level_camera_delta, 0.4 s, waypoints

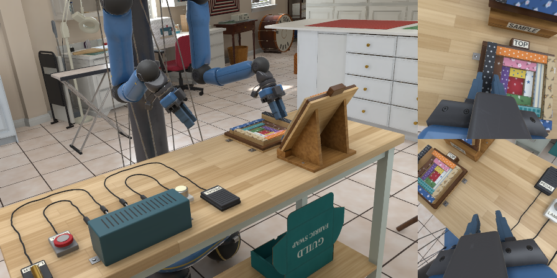R -96 431 1274, 57 82 -8, -13 0 -99, 37. L 256 516 1523, 30 85 -42, -82 0 -58, 23. Camera 585, -3 36 93, 100 8 0

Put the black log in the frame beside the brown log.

R500500500 L499510495500500500478
